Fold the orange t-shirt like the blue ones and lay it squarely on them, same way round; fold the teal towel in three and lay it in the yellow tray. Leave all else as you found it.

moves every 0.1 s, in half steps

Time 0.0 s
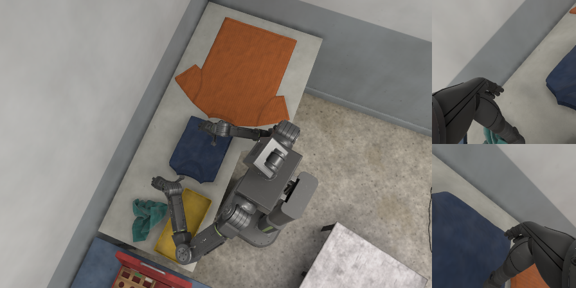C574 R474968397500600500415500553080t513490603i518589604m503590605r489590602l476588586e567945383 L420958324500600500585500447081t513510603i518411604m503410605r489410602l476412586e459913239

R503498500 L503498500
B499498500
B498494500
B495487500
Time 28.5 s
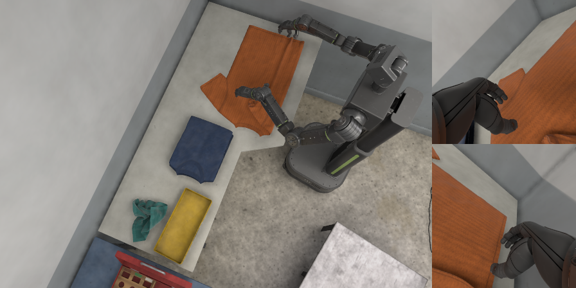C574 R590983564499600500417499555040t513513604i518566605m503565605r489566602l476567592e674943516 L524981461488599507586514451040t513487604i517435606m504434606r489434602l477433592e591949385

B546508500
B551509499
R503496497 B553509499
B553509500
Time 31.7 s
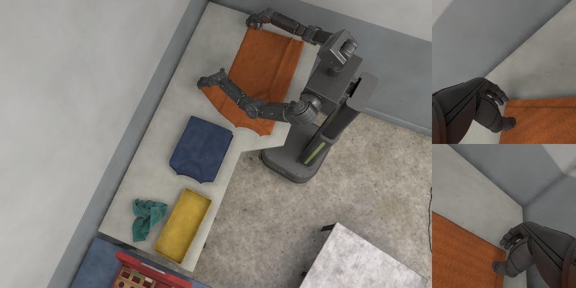C574 R543998587500600500417500555032t512517604i518562605m503562605r489562602l476564592e624942533 L470997484500600500595500470032t512483605i517439606m504438605r490438602l477436592e542939421

hold
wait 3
R500498497
L502496496
hold
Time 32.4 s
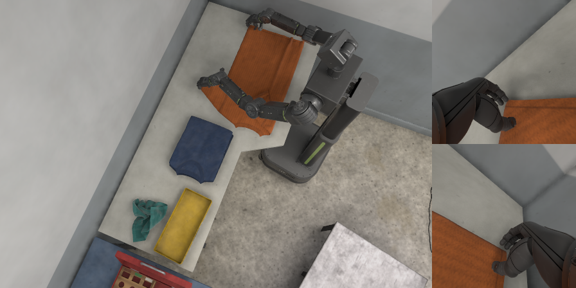C574 R543998587500600500417500556032t512517604i518562605m503562605r489562602l476564592e624942533 L469998484500600500596500471032t512483605i517439606m504438605r490438602l477436592e542939421

R500496497
hold
hold
R500506497 L502508499
R500514497 L502516499
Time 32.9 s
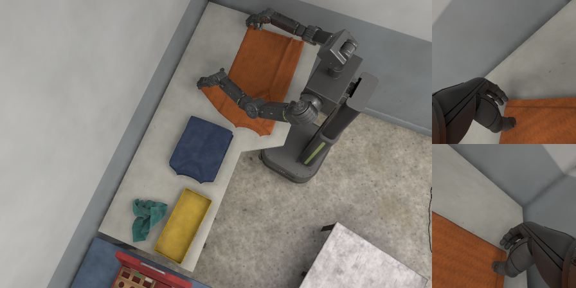C574 R543998587500600500417500556032t512517604i518562605m503562605r489562602l476564592e624942533 L469998484500600500596500471032t512483605i517439606m504438605r490438602l477436592e542939421

R500522497 L502522499499500498500
R503522497 L500522500
R503516497 L500516497
R503508497 L500508497
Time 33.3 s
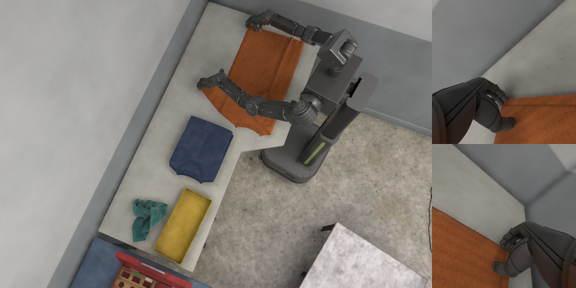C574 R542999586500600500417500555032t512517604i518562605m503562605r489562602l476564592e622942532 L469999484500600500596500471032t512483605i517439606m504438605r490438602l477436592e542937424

hold
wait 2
L503498497
R502500499 L503500497
R500502497 L503504497
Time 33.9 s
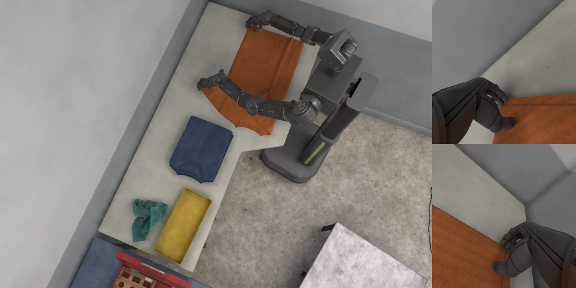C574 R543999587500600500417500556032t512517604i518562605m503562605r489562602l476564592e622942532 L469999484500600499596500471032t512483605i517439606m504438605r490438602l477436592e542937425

R500504497 L503506497
R502506496 L503506497
R503506497 L503506497
R503508497
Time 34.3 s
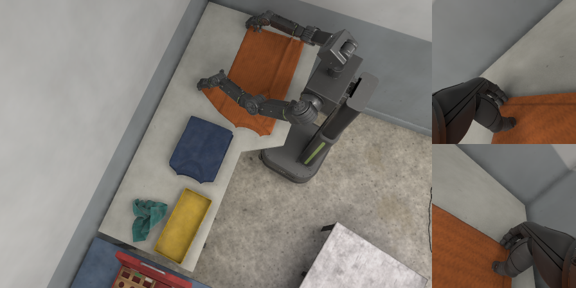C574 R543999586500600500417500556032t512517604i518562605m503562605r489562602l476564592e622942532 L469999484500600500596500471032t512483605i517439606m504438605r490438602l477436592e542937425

R500508497 L502504496
R500508497 Lt501500500i501499500
hold
Lm499500500
hold
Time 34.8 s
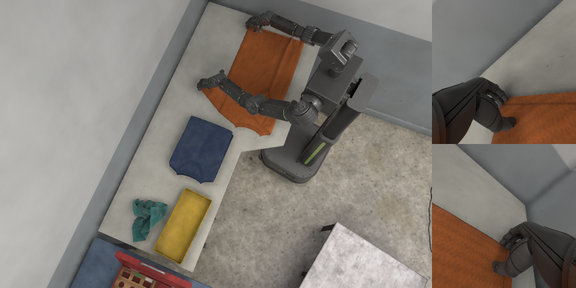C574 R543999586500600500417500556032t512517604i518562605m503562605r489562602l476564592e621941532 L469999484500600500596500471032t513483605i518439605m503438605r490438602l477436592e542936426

Rt501500501
hold
Li500499500
Rt501503500i500496500m500497500r500496500l500496500 Lt500497500i500503500m500503500r500503500l500503500
R502506499t500505500i500494500m500495500r500494500l500494500 Lt500495500i500505500m501505500r500505500l500504500
R502506499500500500500m500495500 Ll500505500
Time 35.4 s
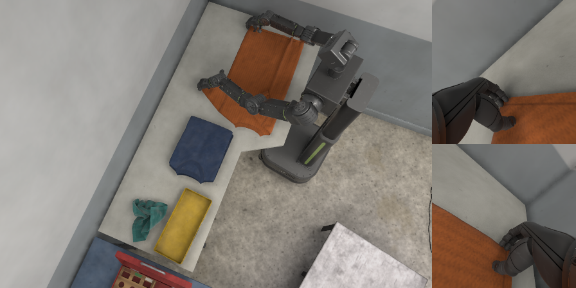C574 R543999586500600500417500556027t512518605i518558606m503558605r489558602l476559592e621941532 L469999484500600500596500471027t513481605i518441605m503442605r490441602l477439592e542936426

R502504499i500494500m500495500r500494500l501494500 Lt500495500i500505500m500505500r500505500l500505500
Rt500505500i500494500m500495500r500494500l501495500 Lt500495500i500505500m500505500r500505500l500505500
Rt500506500i500494500m500495500r500494500l500495500 Lt500495500i500505500m500505500r500505500l500505500
Ri500494500m500495500r500494500l500495500 Lt500495500i500505500m500505500r500505500l500505500
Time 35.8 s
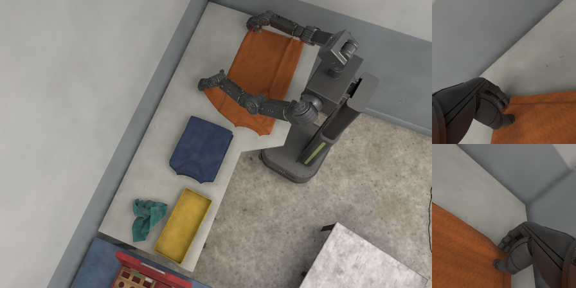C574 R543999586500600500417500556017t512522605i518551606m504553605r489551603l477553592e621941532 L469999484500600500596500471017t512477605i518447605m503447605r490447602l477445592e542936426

Rt501506500i500494500m500495500r500494500l500495500 Lt500494500i500505500m500505500r500505500l500505500
Rt501507500i500493500m500495500r500494500l500495500 Lt500493500i500505500m500505500r500505500l500505500
Rt501507500i500493500m500495500r500494500l500495500 Lt500493499i500505500m500505500r500505500l500506500
Rt500508500i500493499m500495500r500494499l500495500 Lt500492499i500505500m500505500r500505500l500506500
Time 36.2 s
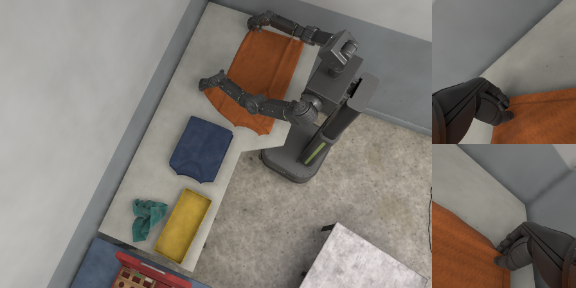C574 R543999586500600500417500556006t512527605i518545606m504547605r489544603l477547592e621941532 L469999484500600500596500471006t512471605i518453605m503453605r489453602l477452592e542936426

R500504497t500508499i500493498m500495500r500494499l500495500 Lt500493499i500505500m500505500r500505500l500506500
Rm500495500r500495500l500495500 Lt500494500i500505500m500505500r500505500l500506500
Rt501503499m500494500l500495500 Lt500494500i500506499m500506500r500505500l501505500
Rt501505499i499497499m500495499 L502506496t501493499i500506498m500506499r500505500
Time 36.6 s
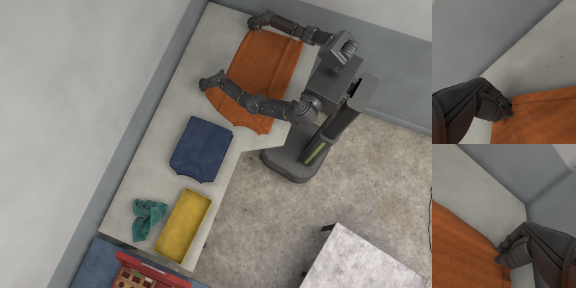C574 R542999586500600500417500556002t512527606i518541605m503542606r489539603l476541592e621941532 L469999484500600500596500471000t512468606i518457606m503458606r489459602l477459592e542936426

Rt502523492i498489495m500495496 Li500503499m500502499
Rt505537482i497482491m501492494 L502506496t503477491i498512495m501506496
Rt507545472i497476486m501489492 L502504496t505463480i497519491m501510494
L502504496t507456471i497525486m501513492
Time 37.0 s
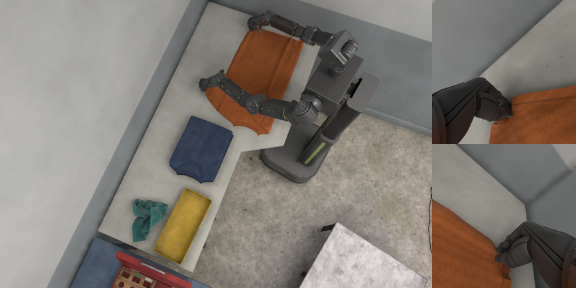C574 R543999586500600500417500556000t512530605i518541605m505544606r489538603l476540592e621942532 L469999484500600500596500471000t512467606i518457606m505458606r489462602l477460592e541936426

hold
hold
hold
L502504496
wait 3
L502506496
hold
L502504496
R502506499
hold
R502504499
hold
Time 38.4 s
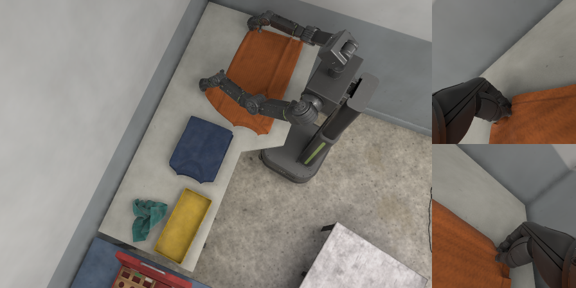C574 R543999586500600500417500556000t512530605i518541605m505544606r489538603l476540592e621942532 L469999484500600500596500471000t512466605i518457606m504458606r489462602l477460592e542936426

hold
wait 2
R503498497 L506498495501500502500
R506492495501500502500 L512488493
R511482494503500503500 L519472489503502503500
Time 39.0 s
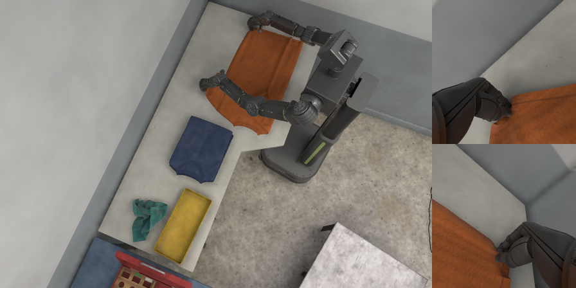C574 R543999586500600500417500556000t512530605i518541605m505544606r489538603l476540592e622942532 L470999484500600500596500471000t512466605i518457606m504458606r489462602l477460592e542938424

R516472492505500506500 L527458485502502506500
R519464492506500508500 L534448482504502507500
R521464488506500508500 L539444481503504510500
R521466491505500509500 L539444481503504510500
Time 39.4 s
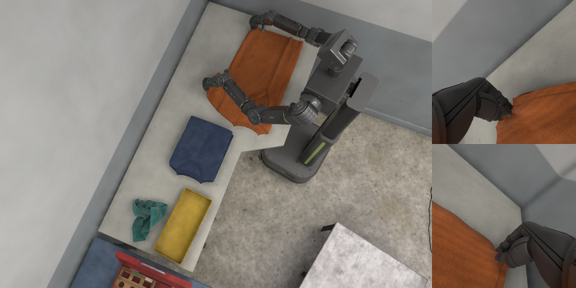C574 R546998585496600504417494555000t512531605i518541605m505544606r489538603l476540592e629945532 L475995482495600502595505469000t512466605i518457606m504458606r489462602l477460592e545945414

R521470491505500509500 L539446481503504510500
R521472491505500509500 L541446481505504509500
R522472489506500508500 L543446483505504509500
R522474489506500511500 L543446480503504510500
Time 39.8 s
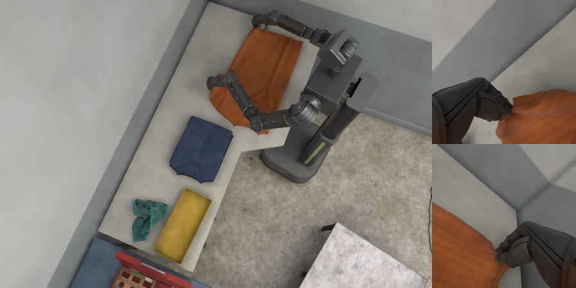C574 R549993584491599507417489555000t512531605i518541605m505544606r489538603l476540592e636947531 L481986479489599504594511468000t512466605i518457606m504458606r489462602l477460592e548950406

R524476488506500511500 L543446480505504512500
R522478489506500511500 L545448479505504512500
R522478489508500509500 L546448480505504512500
R522480489508500509500 L547452479503502510500e513510463
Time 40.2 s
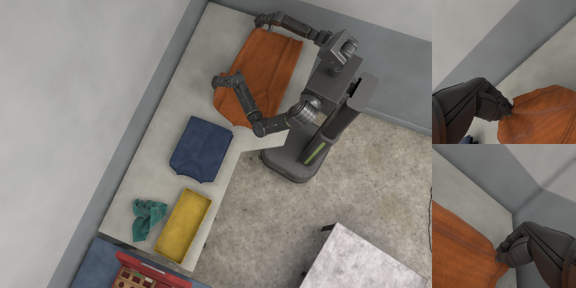C574 R552990583485598510418482555000t512531605i518541605m505544606r489538603l476540592e643949530 L488977476483598507592519466000t512466605i518457606m504458606r489462602l477460592e551953399

R524482488506500511500 L547454479503502510500
R524484488506500511500 L549458477503504510500
R525486490506500511500 L550462476503504510500
R525488487508500509500 L553464476505504512500
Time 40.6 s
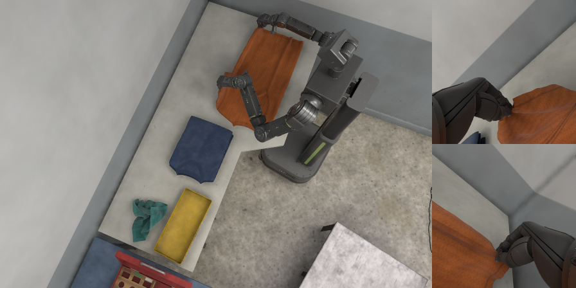C574 R556987581479597514420475554000t512531605i518542605m505544606r489538603l476540592e649951528 L496970473477597509590525465000t512465605i518457606m504458606r489462602l477460592e554954393

R527488488509500511500 L555468475505504512500
R528488487507500512500 L558470475505504512500
R528490487507500512500 L562472474505504512500
R528490487507500512500 L564474473506504513500e541516465
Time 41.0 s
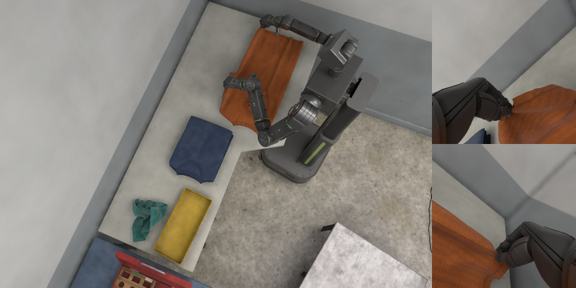C574 R559986580474595518421469553000t512531605i518542605m505545606r489538603l476540592e656952525 L504966470471595512588531464000t512465605i518457606m504458606r489462602l477460592e559957387

R528492487509500511500 L564476473507506512500e555520470
R527492488509500511500 L562482472507506512500e570524475
R525494487506500511500 L562486472506504511500e580524477
R522498489506500511500 L561496473503504510500e587522480
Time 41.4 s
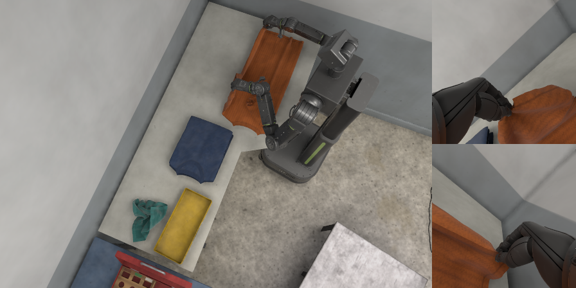C574 R564984578468592522424461551000t512531605i518542605m505545606r489538603l476540592e662953522 L515962465465592517584539462000t512465605i518457606m504458606r489462602l477460592e569960382

R521502491505500509500 L561504473503504510500e590518477
R521508491505500506500 L559514474502504509500e582510468
R521510491505500506500 L559522474504504507500e572502458
R519514489505500506500 L559528474504504507500e561494452
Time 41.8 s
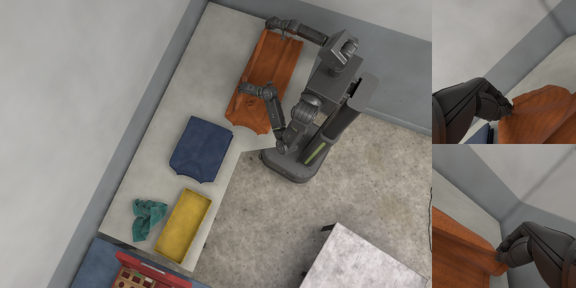C574 R567986577464590525425456550000t512531605i518542605m505545606r489538603l476540592e665954519 L525964461461590519581544461000t512465605i518457606m504458606r489462602l477460592e583962377

R518516490505500506500 L559534474504504507500e557490447
R516518492505500506500 L559538474504504507500
R515518493505500506500 L556538474504504507500
R512518493504500507500 L555540475505504506500
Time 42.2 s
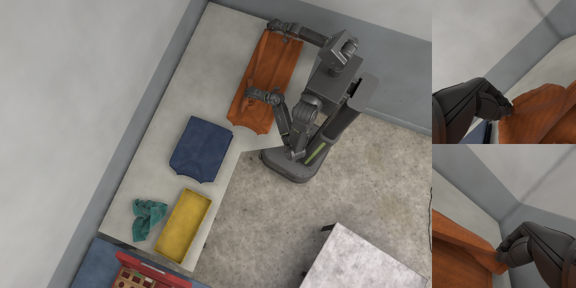C574 R569988576461588527427453549000t512531605i518542605m505545606r489538603l476540592e668955516 L533970458458588522578548460000t511465605i518457606m504458606r489462602l477460592e592960369

R511518494504500507500 L552540478505504506500
R507516496504500507500 L549542477504504505500
R507516496505500506500 L547542479502506506500t509462474
R506518495504500505500 L547544479502506506500
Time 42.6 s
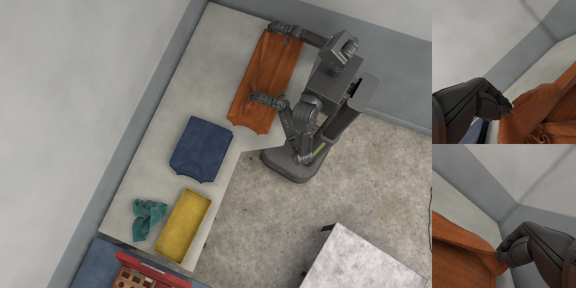C574 R570992575457586529429448548000t512531605i518542605m505545606r489538603l476540592e669955514 L542977454455586525575552459000t510462604i518458606m504457606r489462602l477460592e601957362

R506518495504500505500 L546546480502506506500e536480468
R505518496504500505500 L543550480504504505500e532480473
R505518496504500505500 L541552481504504505500e529482476
R503518497504500505500 L540554482504504505500
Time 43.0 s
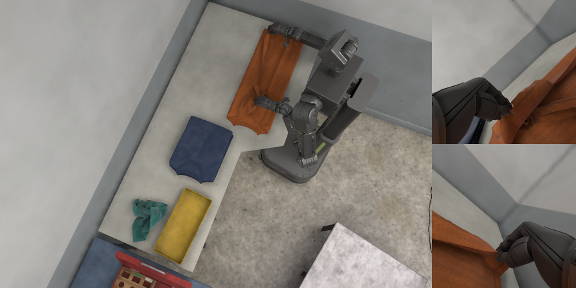C574 R571995575455584530430446547000t512531605i518542605m505545606r489538603l476540592e669956513 L549985452453584528573555458000t510462604i518458606m504457606r489462602l477460592e606954357

R503516497504500505500 L538552484504506505500
R503514497504500505500 L531546487
R503512497 L522536489503504503500
L512522493
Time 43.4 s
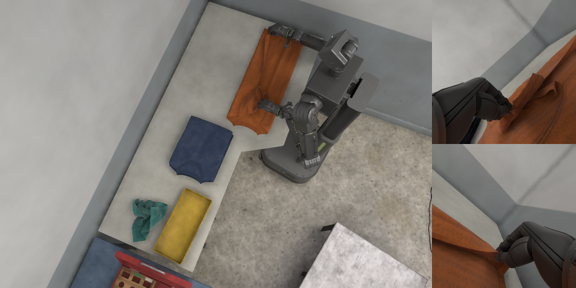C574 R572997575453582532431443546000t512531605i518542605m505545606r489538603l476540592e669957512 L553992450452582530570557458000t510462604i518458606m504457606r489462602l477460592e610952355

hold
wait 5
L499500498
L497500500
hold
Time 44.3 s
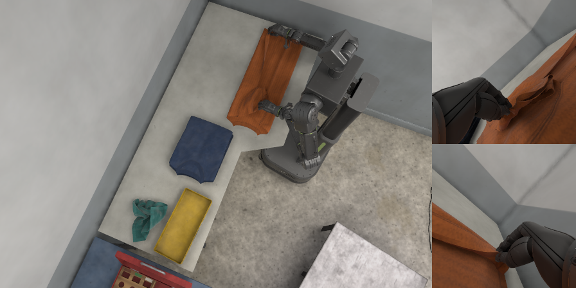C574 R572997575453582532431443546000t512531605i518542605m505545606r489538603l476540592e669957512 L554993449452582530570557457000t510462604i518458606m504457606r489462602l477460592e610952355

hold
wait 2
R502498499 L503500497
R505496496t505535480i498482490m499491494r500504500l499504501 L506498495498500501500t507469481i497518491m500510494r499496501l498497501
R507496496t502513494i500501499m498505499r499514501l498514502 L509498495t504494495i499499498m500494498r499484502l497490501
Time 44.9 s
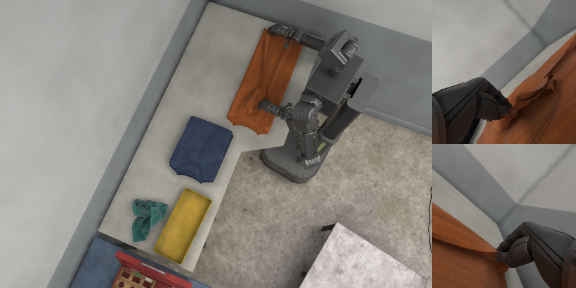C574 R572997575453582532431443546000t512531605i518542605m505545606r489539603l476540592e669957512 L554993449452582530570557457000t510461604i518458605m503457606r489461602l477459592e610952355

R509496495501500502500t500488500i500517501m499517500r498523500l499523501 L509498495t503520501i500483501m501483500r500475500l499479501
R510496497t500480500i500520500m500515499r500520500l501523499 L509498495t504529503i500474501m502477501r499478499l501477499
R507496496t500475500i499521498m500516499r501511499l502514498 L509498495t504536504i499473501m501485500r501487499
R507496496t500487500i500512499r502508499l502507499 L509498495t502520501i499485499m500492499r501494499l502491499
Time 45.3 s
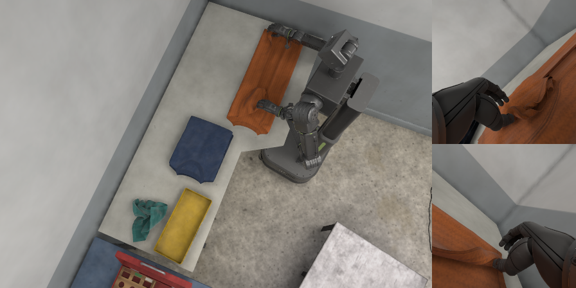C574 R573997574453582532432443545032t512517604i518562606m504561605r489561603l476565592e670956511 L555993449451582530570557457032t512482604i518438606m503437606r488436603l476436592e611951355

R507496496t500496500i500504500m500505500 L509500495t500506500i500496499l501496499
R509496495m500501501 L509500495t500499500i500501500
R509496495498498501500t500501500 L509500495t500497500
R509496495 L509498495
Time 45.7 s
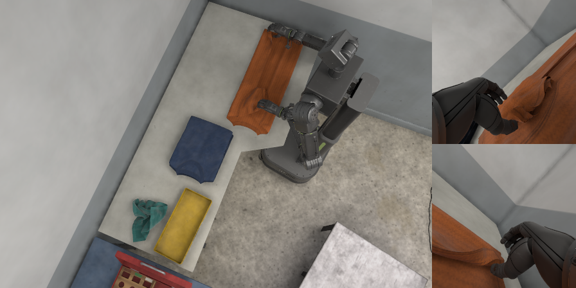C574 R574996574452582532432443545041t512512604i518566606m503566605r490566602l477567592e672956511 L557993448451582530570557457041t513488604i517434605m503435605r490434602l477432592e612951354

R507496496 L509498495
hold
hold
hold
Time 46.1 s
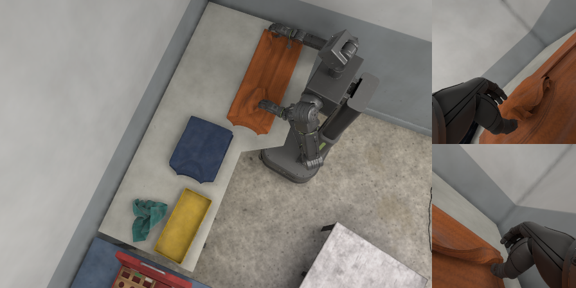C574 R575996574452582531432443545040t512513604i518566606m503566606r490566602l477567592e673955511 L558993448451582530570557457040t513487604i517434605m503435605r490434602l477432591e612950354

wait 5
R507498496 L507498496
R516498492500502497500 L515496493
R528494487499502496500 L527490488
R537492482498502494500 L531486484501502502500
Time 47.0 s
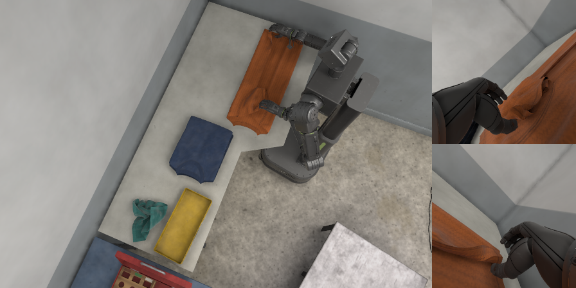C574 R577996573453582531431443546040t512513604i518566606m503566606r490566602l477567592e675955510 L560992447451582530570557457040t513487604i517434605m503435605r490434602l477432591e613949353

R537484482496500493500 L531482484
R534482482495500491500 L525478487500502500500
R526476481493502488500 L517474489499504498500
R522472482490504488500 L508468491497506497500
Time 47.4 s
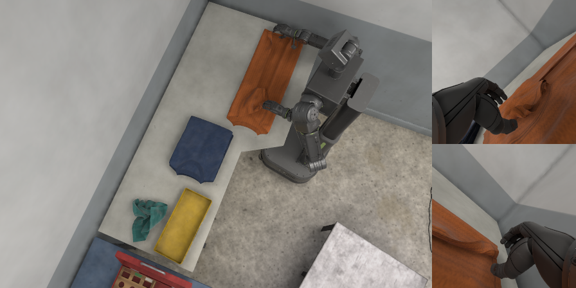C574 R583993570457585529429448547040t512513604i518566606m503566606r490566602l477567592e681953508 L564989445452582531569557456040t513487604i517434605m503435605r490434602l477432591e616946350

R516464482490504488500 L502464490497506497500
R512458480490504488500 L500458487497506497500
R507450481491502486500 L498456486497506497500
R503448482491502486500 L497454484497506497500
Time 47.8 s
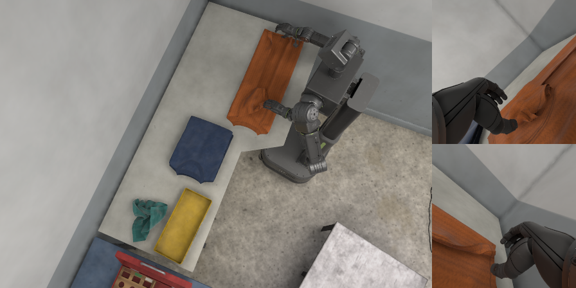C574 R586987567464590525427456552040t512513604i518566606m503566606r490566602l477567592e683952507 L565982443454583531569555453040t513487604i517434605m503435605r490434602l477432591e615943346

R500454484493502488500 L496460485497506497500
R498462488 L495468488
R498476491496502495500 L496480493
hold
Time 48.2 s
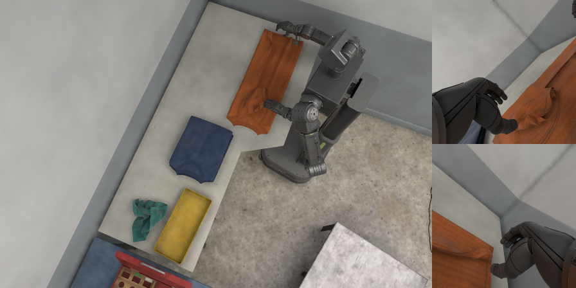C574 R586981565469592523425462554040t512513604i518566606m503566606r490566602l477567592e684952509 L564977441456584531568554450040t513487604i517434605m503435605r490434602l477432591e613941342

hold
hold
hold
R495500494499498498500 L488500510497504497500
R491500486499496496500 L475500523496506495500e463526515
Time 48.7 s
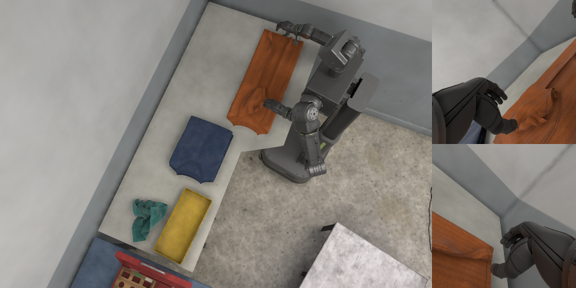C574 R586980564470593522425463555040t512513604i518566606m503566606r490566602l477567592e683952509 L564976441456584531568554450040t513487604i517434605m503435605r490434602l477432591e613941342

R486500477496492493500 L456498541494510492500e438546531
R482502468494490489500 L442498556491512489500e415556545
R476504462493488488500 L433498569490516488500
R475504458493488488500 L431498576488518486500
